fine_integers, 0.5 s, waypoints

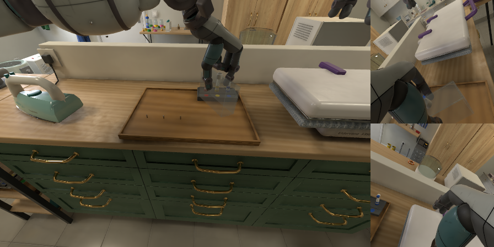R 730 -185 321, 0 0 -100, 100 0 0, 119, tips 21 -14 152, 30 130 154, 6 130 155. L 692 63 147, 0 0 -100, -70 72 0, 25, tips 21 -26 153, 22 -87 155, 9 -55 79. Camera 258 27 341, 73 24 -65, 31 -95 0
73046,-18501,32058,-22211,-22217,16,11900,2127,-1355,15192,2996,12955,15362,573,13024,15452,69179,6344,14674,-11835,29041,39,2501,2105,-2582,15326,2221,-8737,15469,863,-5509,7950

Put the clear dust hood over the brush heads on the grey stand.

73024,-18544,32059,-22209,-22213,8,11900,2125,-1353,15192,2996,12954,15362,572,13023,15453,79332,7429,20484,-21627,22762,-7,958,2227,-3559,15136,2328,-7849,15337,864,-5511,7939
